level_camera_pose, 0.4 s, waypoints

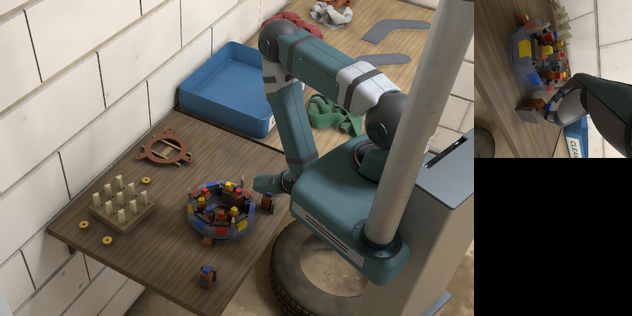R 147 1143 1075, 15 85 50, -95 0 30, 4, tips 15 32 124, 16 58 125, 7 44 68. Base. Camera 1214, 3 68 73, 100 -5 0
R537786519515585550405500530004t500500500i500500500m500500500 B500500500

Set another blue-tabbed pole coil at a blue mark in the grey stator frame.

R536772518515585550404500529000t501513496i502489496m500500496
